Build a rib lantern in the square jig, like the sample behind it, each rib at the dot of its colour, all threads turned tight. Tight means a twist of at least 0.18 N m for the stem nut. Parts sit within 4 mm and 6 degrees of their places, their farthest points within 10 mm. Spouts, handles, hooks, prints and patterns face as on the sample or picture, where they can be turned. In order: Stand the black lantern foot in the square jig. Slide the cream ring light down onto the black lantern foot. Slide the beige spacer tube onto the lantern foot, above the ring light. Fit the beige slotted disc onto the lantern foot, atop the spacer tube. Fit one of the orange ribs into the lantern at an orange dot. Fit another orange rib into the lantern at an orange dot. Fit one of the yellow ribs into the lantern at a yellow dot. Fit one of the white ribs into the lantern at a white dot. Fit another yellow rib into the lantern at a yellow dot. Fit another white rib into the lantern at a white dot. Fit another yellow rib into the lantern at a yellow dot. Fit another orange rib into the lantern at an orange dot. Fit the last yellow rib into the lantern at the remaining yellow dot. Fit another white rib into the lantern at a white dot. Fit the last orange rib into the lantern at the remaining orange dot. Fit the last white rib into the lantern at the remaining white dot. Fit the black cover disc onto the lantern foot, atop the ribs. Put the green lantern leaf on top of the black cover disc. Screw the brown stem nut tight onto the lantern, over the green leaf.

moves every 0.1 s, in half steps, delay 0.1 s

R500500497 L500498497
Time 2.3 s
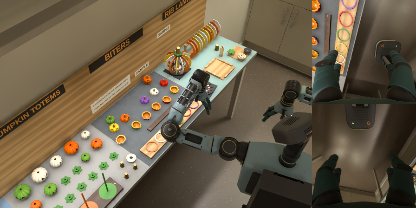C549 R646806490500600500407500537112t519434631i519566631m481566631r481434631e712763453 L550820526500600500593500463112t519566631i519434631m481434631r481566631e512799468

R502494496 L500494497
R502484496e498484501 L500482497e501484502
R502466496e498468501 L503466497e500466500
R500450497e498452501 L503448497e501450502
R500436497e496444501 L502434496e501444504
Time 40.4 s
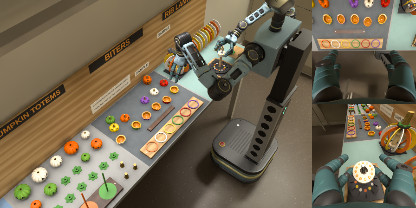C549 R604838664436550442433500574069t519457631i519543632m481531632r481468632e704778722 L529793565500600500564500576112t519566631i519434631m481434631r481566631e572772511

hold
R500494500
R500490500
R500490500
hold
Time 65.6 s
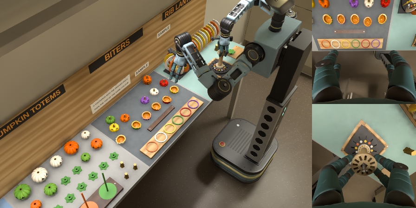C549 R605840664500600500499500600043t519470631i519530631m481529631r481470631e660767715 L529793565500600500564500576112t519566631i519434631m481434631r481566631e572771511

hold
hold
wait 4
R503502500
R504506499500502500500
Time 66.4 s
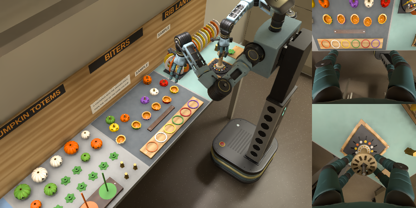C549 R605841664500600500499500600043t519470631i519530631m481529631r481470631e660768715 L529793565500600500564500576112t519566631i519434631m481434631r481566631e572771511

R504510499
R504512499
R503512500
R503512500
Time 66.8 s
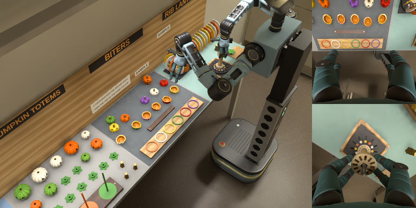C549 R606843664500600500500500600043t519470631i519530631m481529631r481470631e660769715 L529793565500600500564500576112t519566631i519434631m481434631r481566631e572771511

R503512500
R503512500
R503510500
hold
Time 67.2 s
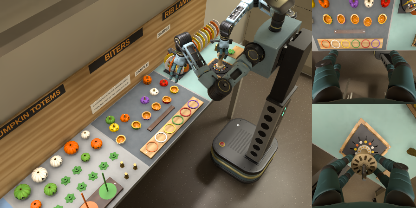C549 R606845664500600500500500600043t519470631i519530631m481529631r481470631e659770715 L529793565500600500564500576112t519566631i519434631m481434631r481566631e572771511

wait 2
R503502500t500505499i500492498m500492498r500508498
Rt500499500i500499500m500499500r500499500
Rt500498500i500502500m500502500r500498500
Rt500496500i500504500m500504500r500496500
Rt500493500i500507500m500508500r500493500
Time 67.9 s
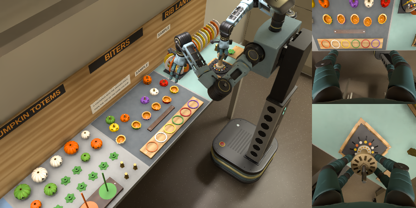C549 R606846664500600500500500600047t519468631i519532631m481531631r481468630e659770715 L529793565500600500564500576112t519566631i519434631m481434631r481566631e572771511

Rt500493500i500507500m500508500r500493500
Rt500496500i500504500m500505500r500496500
hold
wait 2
R503490500
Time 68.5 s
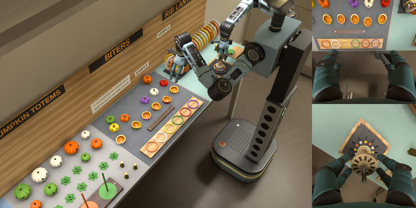C549 R606846664500600500500500600060t519462631i519538631m481538631r481462630e659770715 L529793565500600500564500576112t519566631i519434631m481434631r481566631e572771511

R503472500
R503454500
R503442500e507466502
R503440500
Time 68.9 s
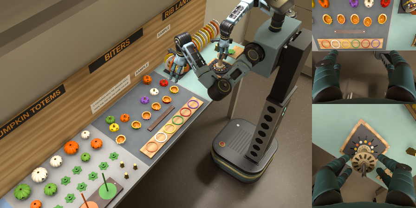C549 R606842664500600500500500600060t519462631i519538631m481538631r481462630e660769715 L529793565500600500564500576112t519566631i519434631m481434631r481566631e572771511

R503446500
R503458500
hold
hold
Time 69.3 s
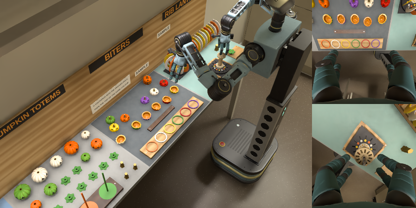C549 R606833664500600500500500600060t519462631i519538631m481538631r481462630e661764715 L529793565500600500564500576112t519566631i519434631m481434631r481566631e572772511

hold
hold
R495482504500488500500t500512500i500488500m500488500r500512500
R485466510500472500500
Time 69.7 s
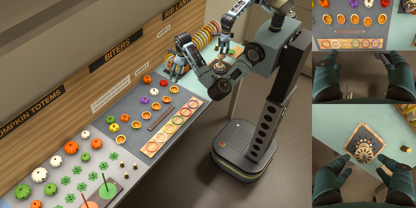C549 R606832664500600500500500600059t519462631i519537631m481538631r481463631e661763715 L529793565500600500564500576112t519566631i519434631m481434631r481566631e572772511

R467458520500446500500t500512500i500488500m500488500r500512500
R454468529500422500500t500512500i500488500m500488500r500511500
R440480535500404500500t500512500i500488500m500488500r500511500
R436492538500394500500t500511500i500488500m500488500r500511500e472506485
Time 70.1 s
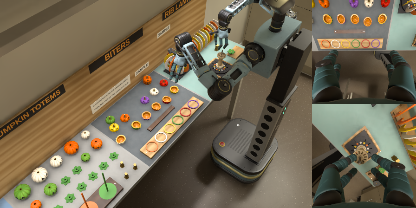C549 R600826667501600500468500595028t519479631i519522631m481523631r481477631e660762715 L529793565500600500564500576112t519566631i519434631m481434631r481566631e572772511

R433500538501390502500t500502499i500496499m500496499r500503499e466510481
R433506538500388503500t500506498i500491497m500491497r500509498e469510482
R433510538500388503500t500501500i500499500m500498500r500501500e462512477
R433512538500388503500t500505499i500494498m500493498r500506498
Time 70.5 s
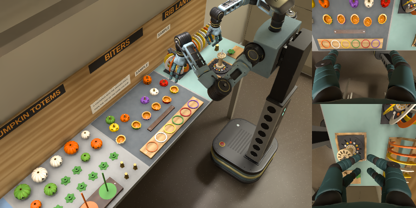C549 R588826674501600500418501557010t519487630i519513630m481513630r481486630e655763712 L529793565500600500564500576112t519566631i519434631m481434631r481566631e572771511

R433514538501388502500t500506498i500490496m500490496r500510496
R434516540501388502500t499500500i500500501m500499500r500500501
R434518540501388502500t500502499i500496499m500496499r500504499
R433518538500390503500t500497501i500504502m500504502r500496502
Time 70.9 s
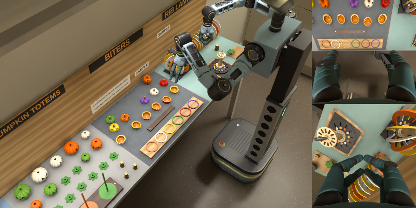C549 R576829680501600500400501497002t519490629i519508629m481508628r481491629e648766707 L529793565500600500564500576112t519566631i519434631m481434631r481566631e572772511

R433518538500392503500t500502500i500497499m500497499r500503499e451520455
R437520537501396502500t500498501i500502501m500502501r500498501e452514449
R449520530501412502500t500502500i500496499m500496499r500504499
R463520521501434502500t500497501i500505502m500505502r500496502
